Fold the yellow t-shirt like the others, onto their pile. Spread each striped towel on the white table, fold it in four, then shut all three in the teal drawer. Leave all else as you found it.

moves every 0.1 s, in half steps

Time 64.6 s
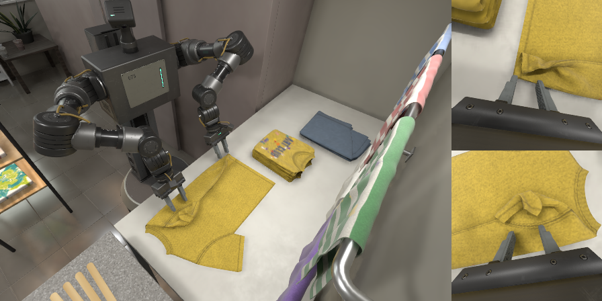C546 R466699374532591473436500423048e393608372 L507699441532591473436500423038e518597493

R530502476 L521502483
R537500469 L528502478
R542500464 L530502474
R544500464 L530500474500500500497
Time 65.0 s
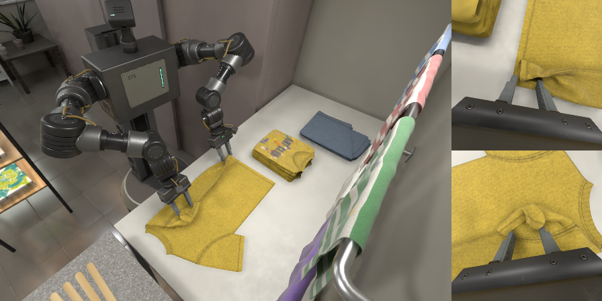C546 R472700368532591473436500423048e397610372 L512700437532591473436500423038e519599493

R542500464 L530500474498500500496
R544500464 L530500474498500500509
R544502462 L530502474e500504498
R546500460 L532502476
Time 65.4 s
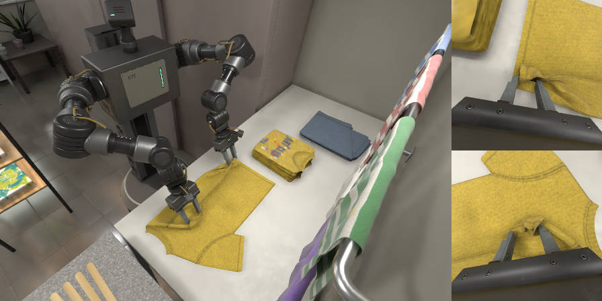C546 R481700361532591474436500423048e403612374 L518700432532591473436500423037e520600493

R544500460 L530502474
R546500462 L530502474e508520499
R542500466 L530500474e512530500
R537498469 L532498474
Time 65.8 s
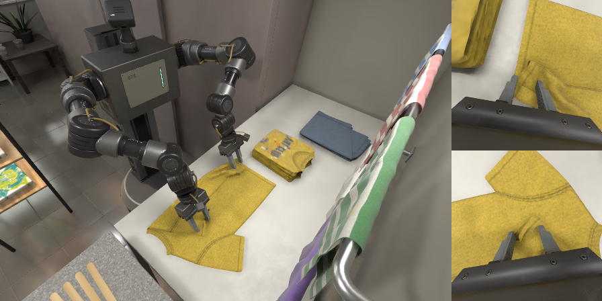C546 R490700354532591473436500423048e410615378 L524700427532591473436500423037e521604493

R532492473 L535492471
R528482476 L535482469
R523470479 L535468469
R519462483 L533460471
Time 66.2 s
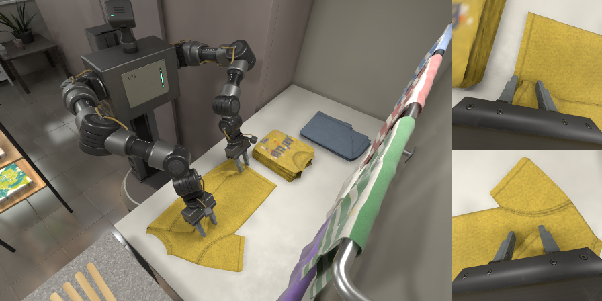C546 R496697349532591473436500423048e416616381 L531698421532591473436500423037e521605492

R514456488 L526454478
R509454493 L518452487
R507450497 L511450492
R505448497 L507448493
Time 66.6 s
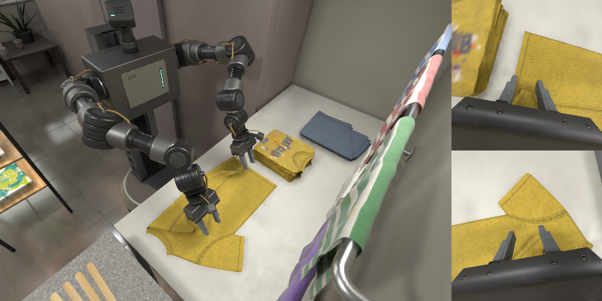C546 R498689347532591473436500423048e418611384 L535688418532591473436500423037e520601493

R503444496e500464512 L505444495
R502442498e502460514 L505444497
R500450500 L504448499
R500460500 L502462500
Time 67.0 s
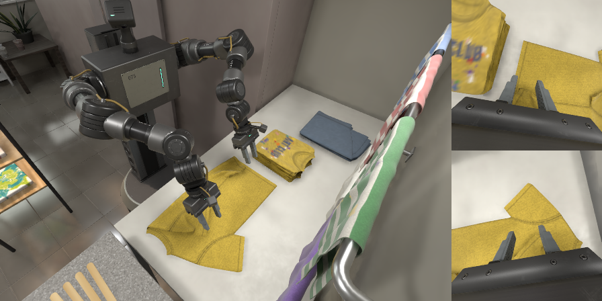C546 R498678347532591473436500423048e418605386 L536678417532591473436500423037e518595494

R500478500 L500478500
hold
hold
R500500500
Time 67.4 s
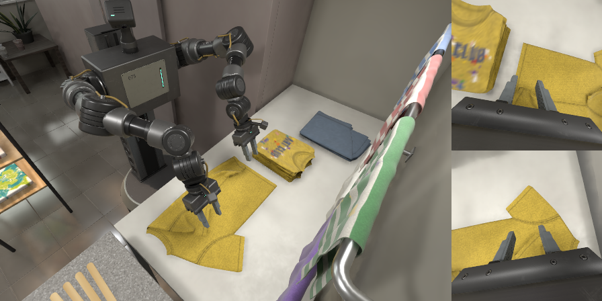C546 R498675347532591473436500423048e418603387 L536675417532591473436500423037e518593494

hold
R489500504500500500504 L497500504502500500500
R470502512502500502500 L491502507502500502500
R446506520503500505513 L482506511503500505504
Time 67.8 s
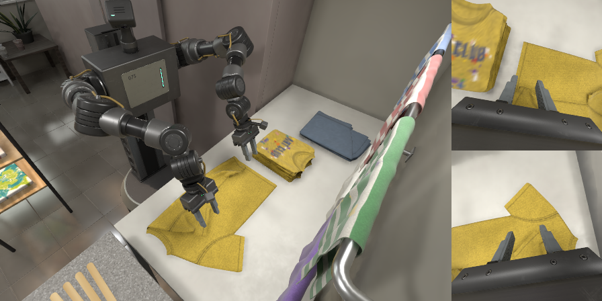C546 R495676348531591474436500423059e416602385 L535676418531591473436500423037e517593494

R425512531505500507500 L471514516505500507500
R413522538507500507508 L469522520507500507506
R415530538507500507500 L468530522507500507500
R424536535507500507508 L471536520507500507503
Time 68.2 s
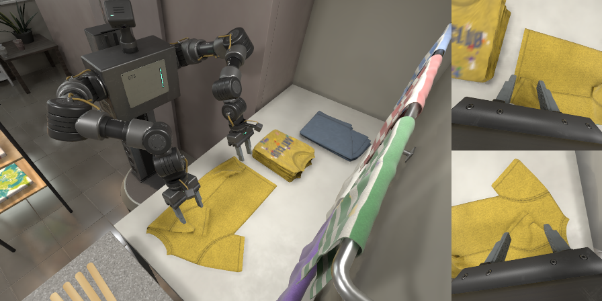C546 R479680355527593477436500423076e402600378 L529680421527593477436500423047e518594494

R432542532507500509500 L471544518507500509500
R439548531509500509509 L473548518507500509500e503518492
R445552528509500509500 L473550518507500509500
R451556527507500507504 L475554518507502507503
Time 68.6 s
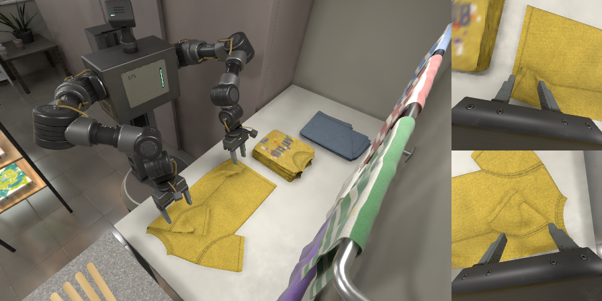C546 R467690361522596481436500423090e394603373 L524690425522596482436500423050e519598493

R460560522505500507500 L477558519505500505500
R471558520e493524491 L482558515
R482552515 L486554512502500502500
R488536512 L488538510
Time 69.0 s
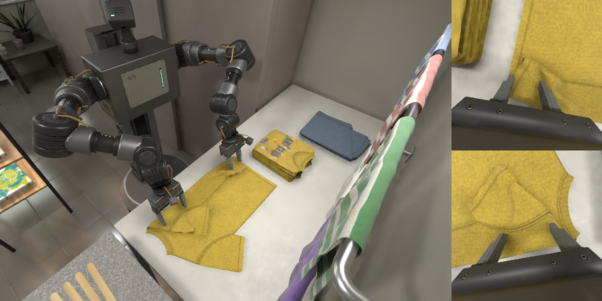C546 R462700364520597483436500423090e392608371 L520700428520597484436500423049e521605492

R491518509 L491518509
R491506509 L488504510
R488500510 L484498514
R486498512 L481498517
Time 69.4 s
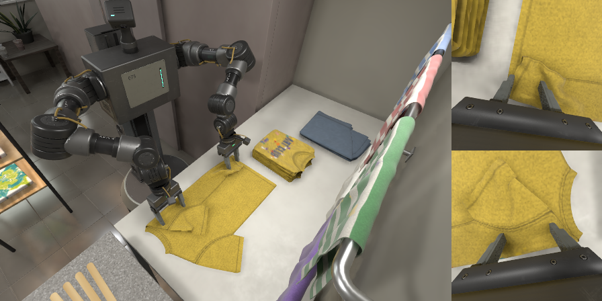C546 R460702366520597483436500423090e391609370 L518702430520597484436500423049e521606492

R484500514 L481500517
R484500514 L479500517
R484500514 L480500515
R486500512 L482500515
